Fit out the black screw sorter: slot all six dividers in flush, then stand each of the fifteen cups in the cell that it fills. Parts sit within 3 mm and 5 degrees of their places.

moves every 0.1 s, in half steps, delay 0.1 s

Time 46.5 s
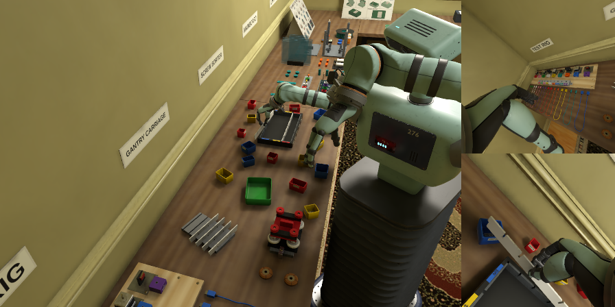C536 R536727613500600500406500535000t513535605i520546606m506546606e623689577 L551619407501600500575500566081t513510603i518411604m503410605e635584388

R575510564500494500500
R555518546
R532522526502498499500
R514520510
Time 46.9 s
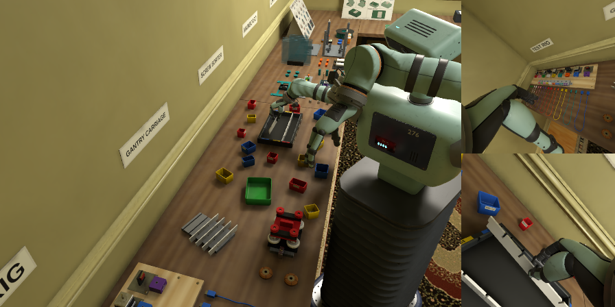C536 R551729626500600500405500532000t513535605i520546606m506546606e630685576 L551619407500600500575500566081t513510603i518411604m503410605e635584388

R506512502t500511496m499493496
R502504499500500500500
hold
hold
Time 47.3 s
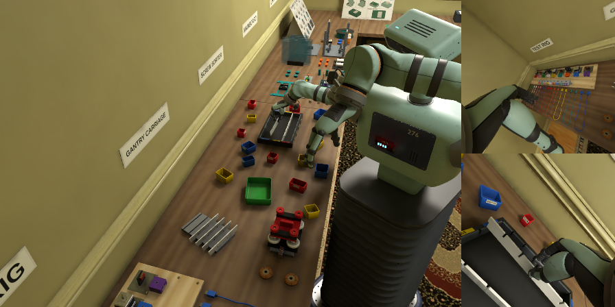C536 R551731627500600500405500532000t513535605i520546606m506545606e631686576 L551619407501600500575500566081t513510603i518411604m503410605e635584388

hold
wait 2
R499502498
hold
hold
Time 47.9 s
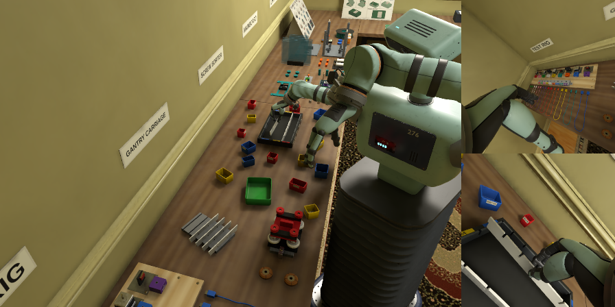C536 R551731626500600500405500532000t513535605i520546606m506545606e630686576 L551619407501600500575500566081t513510603i518411604m503410605e635584388

R502500501
hold
R502504499501496504500
R506510495502492513500
R507512496502492513500
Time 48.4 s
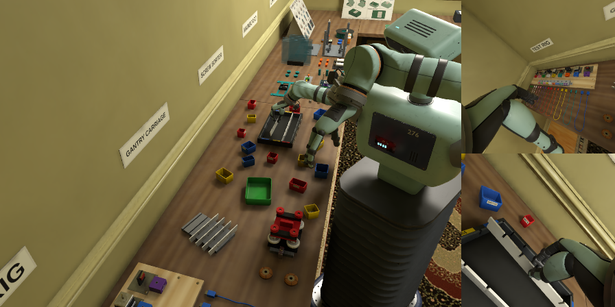C536 R551732626498600501405498530000t513535605i520546606m506545606e630687575 L551619407501600500575500566081t513510603i518411604m503410605e635584388

R505514497502494507500
R502512499
R500508500
R502510501
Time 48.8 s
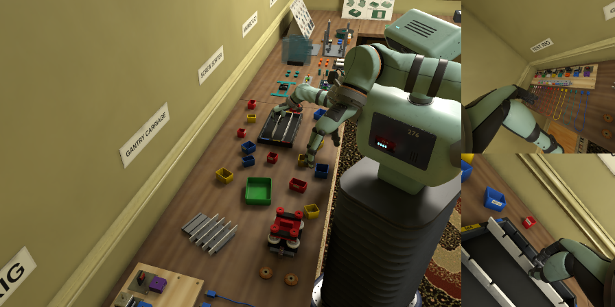C536 R552734626493600502404493526000t513535605i520546606m506545606e631689572 L551619407500600500575500566081t513510603i518411604m503410605e635584388

R502512499
R502510499
hold
hold
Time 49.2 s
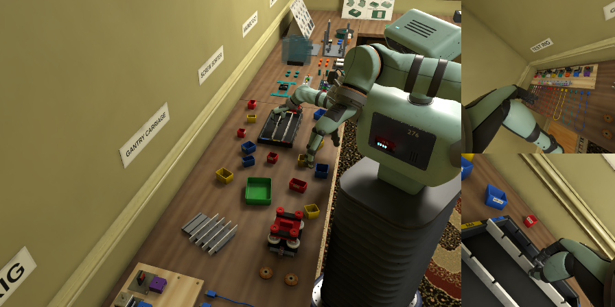C536 R552736626493600502404493526000t513535605i520546606m506545606e631690572 L551619407501600500575500566081t513510603i518411604m503410605e635584388

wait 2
R502504501
R502506501498502499500
R502506501
hold
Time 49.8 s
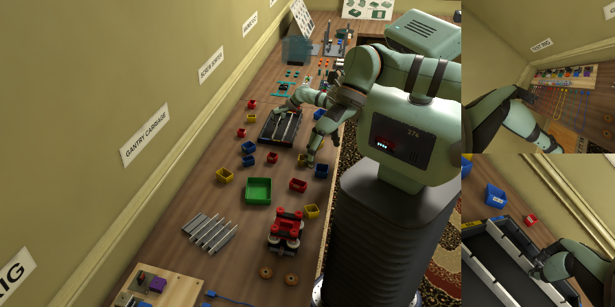C536 R552737626493600501404493527000t513535605i520546606m506545606e630690572 L551619406501600500575500566081t513510603i518411604m503410605e635584388

R502504501
R502506499
R502506499498500501500
R500504500
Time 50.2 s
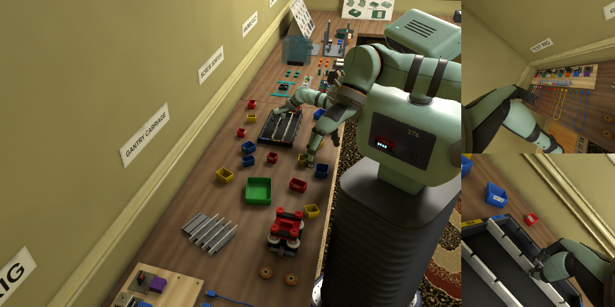C536 R552738626493600500404493527000t513535605i520546606m506545606e630691572 L551619407501600500575500566081t513510603i518411604m503410605e635584388

R500504500
R502504501
hold
hold
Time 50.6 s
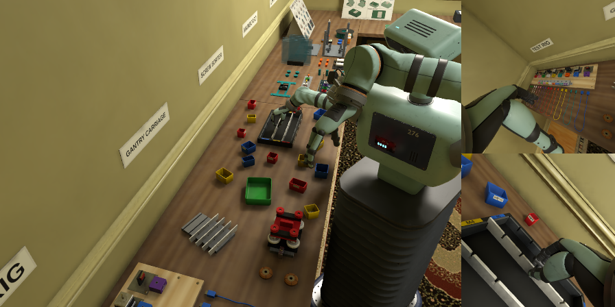C536 R552739626493600500404493527000t513535605i520546606m506545606e630691572 L551619407501600500575500566081t513510603i518411604m503410605e635584388

hold
R502496501
R502492499
R502496499502500499500
hold
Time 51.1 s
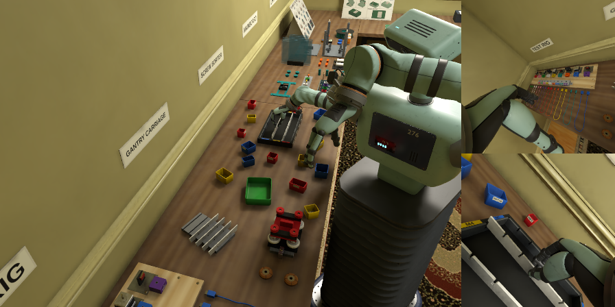C536 R552738626493600500404493527000t513535605i520546606m506545606e630691572 L551619407501600500575500566081t513510603i518411604m503410605e635584388

R502504501
R502506501
R502506499502500501500
R501506498
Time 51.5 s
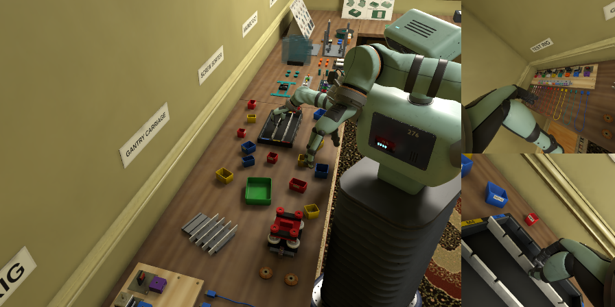C536 R552738626493600501404494527000t513535605i520546606m506545606e630691572 L551619406501600500575500566081t513510603i518411604m503410605e635584388

hold
hold
hold
R502504499
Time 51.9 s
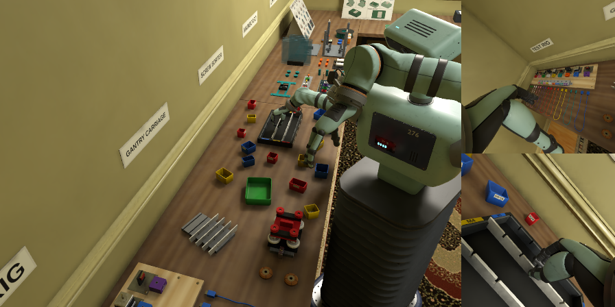C536 R552739626493600501404493527000t513535605i520546606m506545606e630691572 L551619407501600500575500566081t513510603i518411604m503410605e635584388

R502506499t499508497i499496498m499495498
R502508501t500503499i500499499m500498499
R502508501t500499500i500501500m500501500
Rt500499500i500501500m500501500
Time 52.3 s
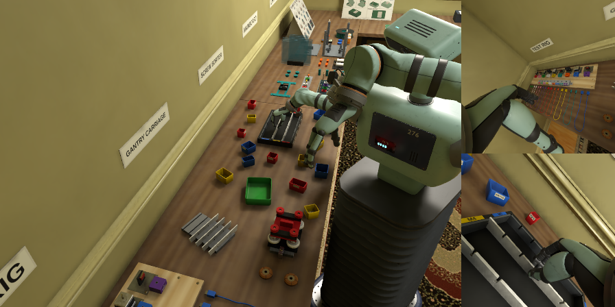C536 R552740626493600501404493527000t513534605i520547605m506546606e630692571 L551619407501600500575500566081t513510603i518411604m503410605e635584388

Rt500498500i500502500m500502500
R502502499t500498500i500503500m500502500
Rt500494499i500505500m500505499
Rt500492499i500506500m500506499
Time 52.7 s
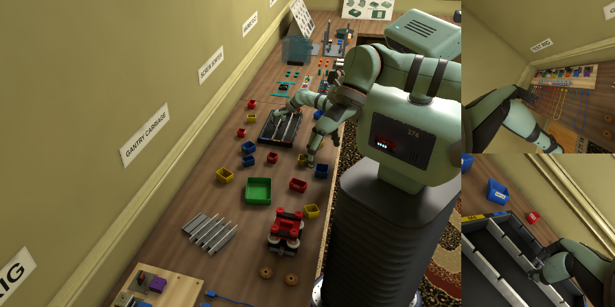C536 R552740626493600501404493527005t513532605i520550605m506548606e630692571 L551619407501600500575500566081t513510603i518411604m503410605e635584388

Ri500503500m499505500
Rt500497500
R500494500
R500482500
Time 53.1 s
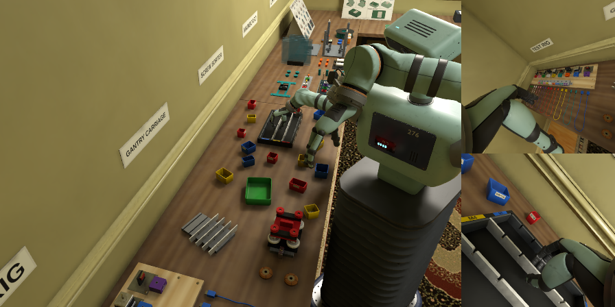C536 R552740626493600501404493527016t513525604i520554605m505554606e630692571 L551619407501600500575500566081t513510603i518411604m503410605e635584388

R501464498e508486507
R499446496e511478512
R487446486
R465456469500502500500
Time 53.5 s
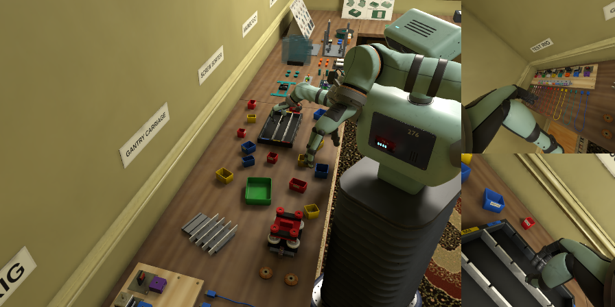C536 R551731626493600502404493527016t513525605i520553605m505554606e631689573 L551619407501600500575500566081t513510603i518411604m503410605e635584388

R442472450500506500500
R420490431498508499500e469516507
R409500421498506499500e451530504
R407502418501508498500e439534503
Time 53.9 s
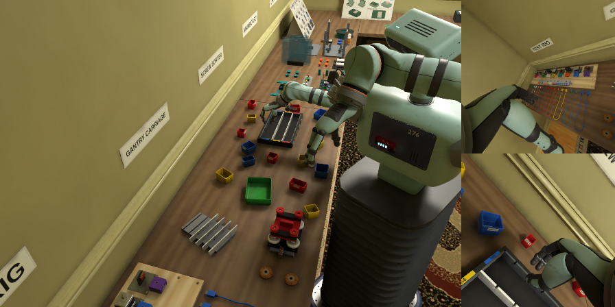C536 R536726613494600501405494531016t513525605i520553605m505554606e628689575 L551619407500600500575500566081t513510603i518411604m503410605e635584388

R409500419500508500500e431534501
R412500422498508499500e427534499
R419502422498508499500e423532494
R420502416498506499500e420534487
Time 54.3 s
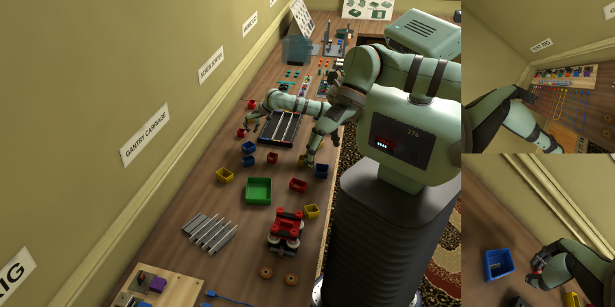C536 R516726596496600501407496537016t513525605i520553605m505554606e613696575 L551619407501600500575500566081t513510603i518411604m503410605e635584388

R430502406500506500500
R444502394500508500500
R457500385498508499500
R464502383498506499500
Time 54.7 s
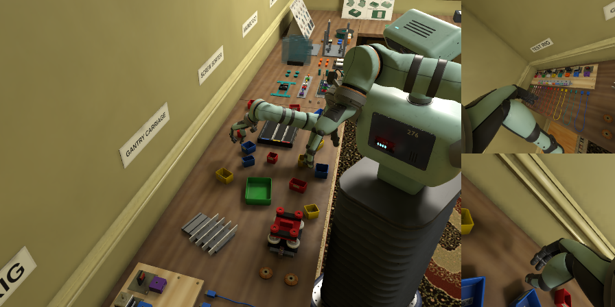C536 R501727574496600501410496542016t513525605i520553605m505554606e597705570 L550619406501600500575500566081t513510603i518411604m503410605e635584388

R467502386500506500500
R468502390500506500500
R468502388498506499500
R467502386499506498500
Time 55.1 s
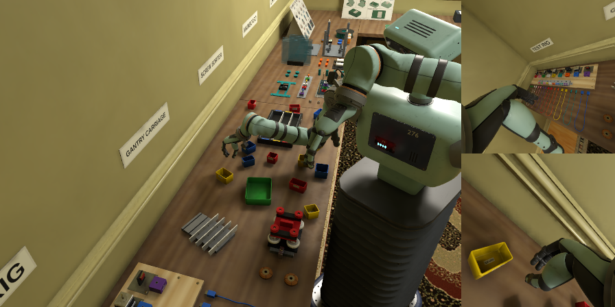C536 R493727549497600501412496547016t513525605i520553605m505554606e583712557 L551619406501600500575500566081t513510603i518411604m503410605e635584388

R466500384499506498500
R466502382498506499500
R468502382500506500500
R473500388500506500500e452496415
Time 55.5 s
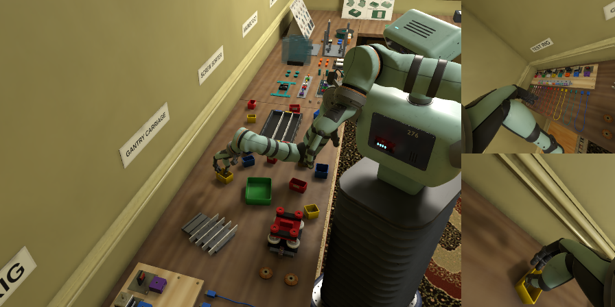C536 R485727523498600501414498551016t513525605i520553605m505554606e570717537 L550619406501600500575500566081t513510603i518411604m503410605e635584388

R474500390498508499500e455490418
R473502386498508499500e457484412
R472502381498508499500e458478410
R473502379500508500500e460470411
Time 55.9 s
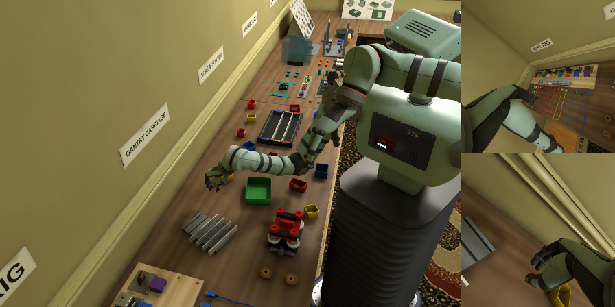C536 R478727497499600501418499557016t513525605i520553605m505554606e560715518 L551619406501600500575500566081t513510603i518411604m503410605e635584388

R474502382500508500500e461464413
R476504384498508499500e461458420
R480512405498506499500
R488522436498504499500
